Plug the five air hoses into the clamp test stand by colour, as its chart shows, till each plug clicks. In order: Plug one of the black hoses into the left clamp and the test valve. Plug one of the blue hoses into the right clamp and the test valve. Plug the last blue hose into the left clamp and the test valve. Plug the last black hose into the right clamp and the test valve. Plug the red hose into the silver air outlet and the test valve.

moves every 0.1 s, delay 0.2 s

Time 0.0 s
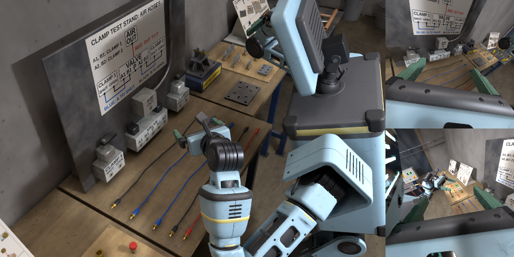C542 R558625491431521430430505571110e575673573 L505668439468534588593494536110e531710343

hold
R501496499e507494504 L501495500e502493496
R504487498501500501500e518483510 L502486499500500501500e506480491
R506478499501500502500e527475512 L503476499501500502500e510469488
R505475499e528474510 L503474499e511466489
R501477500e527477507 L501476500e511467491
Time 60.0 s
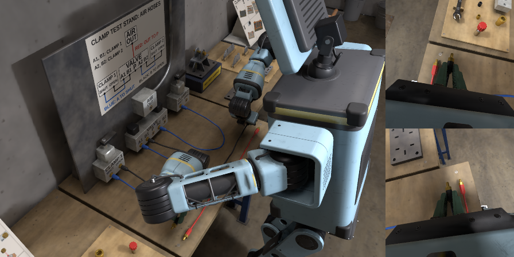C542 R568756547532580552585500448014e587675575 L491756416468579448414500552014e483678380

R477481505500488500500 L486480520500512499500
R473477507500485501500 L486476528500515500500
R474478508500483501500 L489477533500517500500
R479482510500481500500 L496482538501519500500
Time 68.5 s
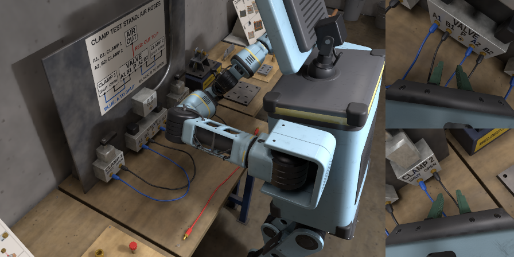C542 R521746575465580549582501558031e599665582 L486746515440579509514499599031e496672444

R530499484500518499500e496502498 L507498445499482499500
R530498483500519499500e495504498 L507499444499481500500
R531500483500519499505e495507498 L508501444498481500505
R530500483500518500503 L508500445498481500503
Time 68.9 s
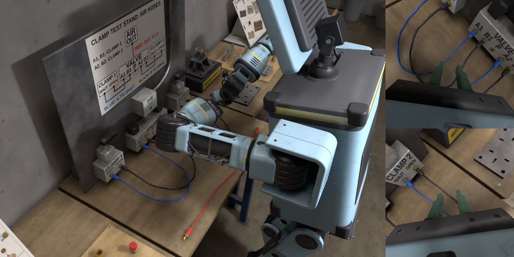C542 R534745568479580557594500534031e599666581 L489745491440580493487499599031e490670433

R530502483500518500500 L508502445499481499500
R530503483500518499500 L508504445499481499500e490505471
R530503483500518499500 L509505445499482500500e492496476
R530504482500518499500 L509505445499482500500e493496474
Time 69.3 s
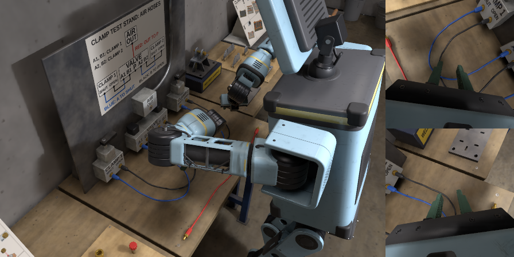C542 R548746560495580560600501507034e597670580 L493746468445580477460499592034e485672422

R530504482500519499500e495509497 L509504445499481500500e493501468
R531505482500519499505e492502497 L509505445499481499500
R530505482500518499500e489496497 L509505446499481499505
R529503482500517500500e492497497 L509504448499482500500
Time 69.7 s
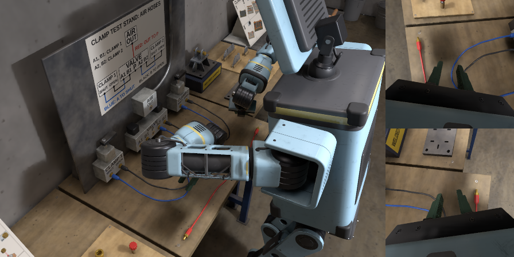C542 R561748553512580558598500479034e596675579 L497748444453580463437499578034e482672409

R526503484500516500497e494499497 L509504454499484500497
R523503486500514499500e495498497 L507503461499487500500
R516503490500510499500e497500498 L505502473500491500500
R509502494499506500500e500502500 L503501483500494500500
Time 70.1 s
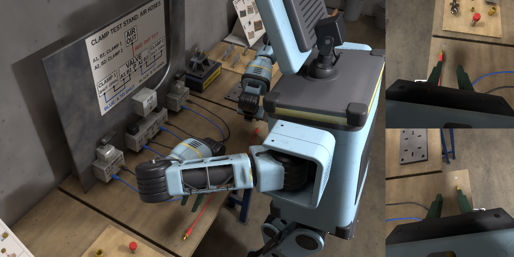C542 R573749546526580554590501456036e593674578 L500749423464580452420500560035e481674392

R505501497499503500500 L502501492
hold
hold
hold
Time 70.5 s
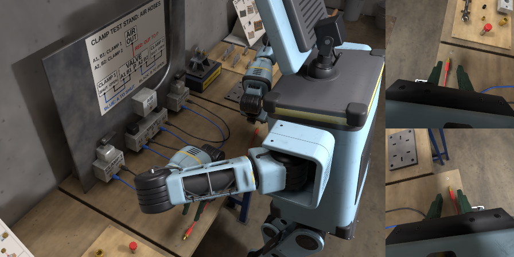C542 R577750543530580551586500449036e592674578 L502750416468580449416500554035e481675385

R500505501500499499503 L499505499500499500500
R501511502500497500496 L499511498500499500497
R503519502500495500500 L498519498500498500507
R504525503500494500500 L497525498500498500507
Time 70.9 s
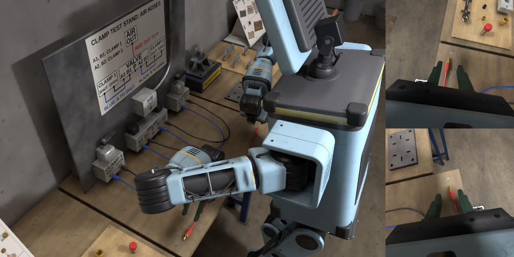C542 R577751544530580552587500450038e592675578 L501751416468580449415500553035e481675385

R502526503500495500500 L497526497500498500500
R502524503500496500500 L498524497
R502520502 L499520498
R502517501500499500503 L500517498
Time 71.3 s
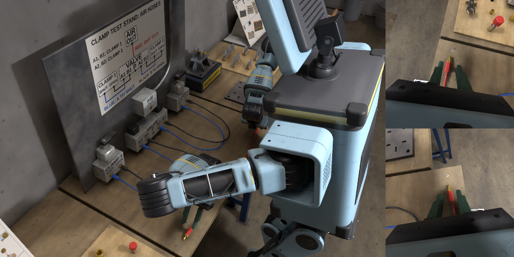C542 R578762545526580554590500457032e592680576 L500762415469580448414500551030e482680385

R500512501500500501500 L499512499
R500508500500500501496 L499508499500500500503
hold
L501501500500500500497
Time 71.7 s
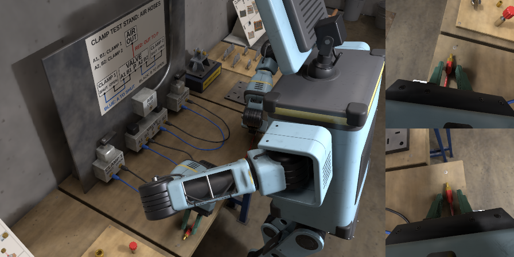C542 R578768545525580554591500458034e592684575 L500768414469580448414500551030e483684386

R500500500
R500500500500500500470 L500500500500500500471
hold
hold
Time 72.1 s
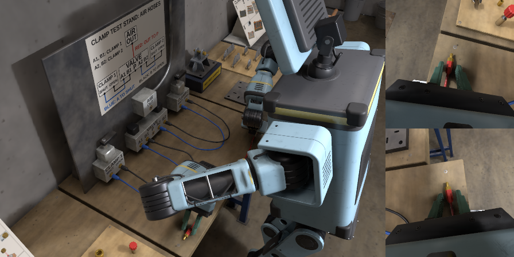C542 R578769545525580555591500458023e592684575 L500769414469580448414500551022e483685386

hold
R501497500 L501497500
R501492499 L502492500
R502484498e500489502 L503484500
R503475496e500485504 L505475499
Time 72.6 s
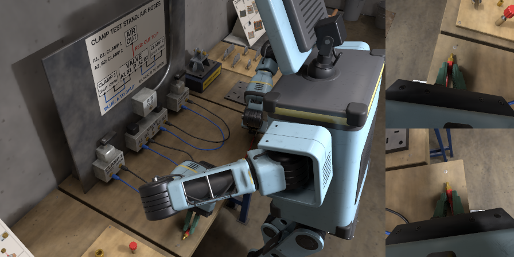C542 R579768545525580555591500458014e592684575 L500768414469580448414500551014e483684386

R503474496 L505474499
R503481497 L504481499
R502488498 L502488499e498492500
L501495500
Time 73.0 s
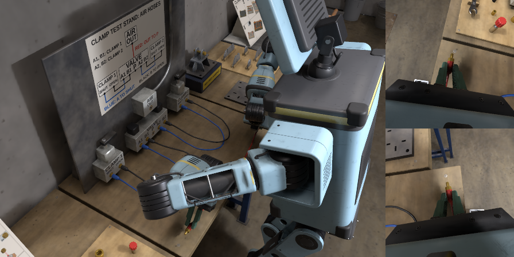C542 R580759544525580554591500458014e593679577 L502759414469580448414500551014e483680384

hold
hold
R500500500
hold
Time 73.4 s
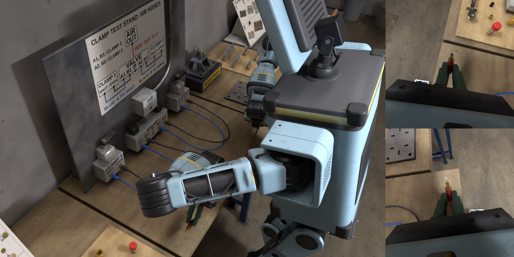C542 R580756543525580555591500458014e593678577 L502756414469580448414500551014e482678384

hold
R496496501500498500500 L497496503500502500500
R490491502500495500500 L494491507500505500500
R482484503500491500500 L489484514501509500500
R475479504500488500500 L485478520500512500500
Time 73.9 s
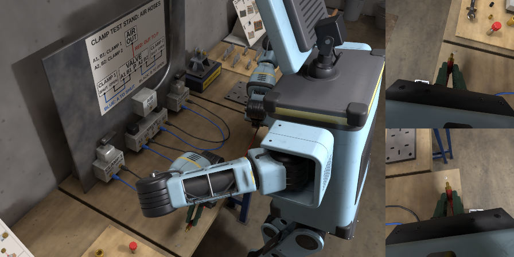C542 R580756544524580555591500459014e593677577 L502756414469580448414500552014e482678384

R469476502500485500500 L483476524500516500500
R467478498500483500500 L483478524500518500500
R467482492500482500500 L485483521500519500500
R469488487500482500500 L488488518501519500500
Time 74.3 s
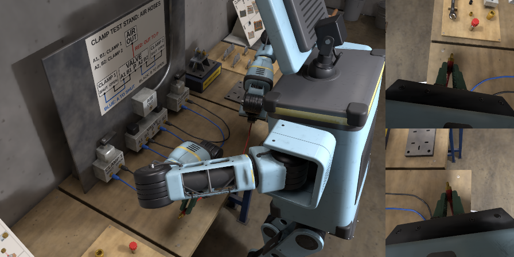C542 R570747545515580558597500475014e589670577 L496747422460580455425500566014e481671387

R470491483500482501500e478489487 L490492517501519500500
R471493481500483501500 L491493516500519500500
R472494481500483500500 L492494516500519500500e499487502
R472495481499483500500 L492494516501519500500e500486500
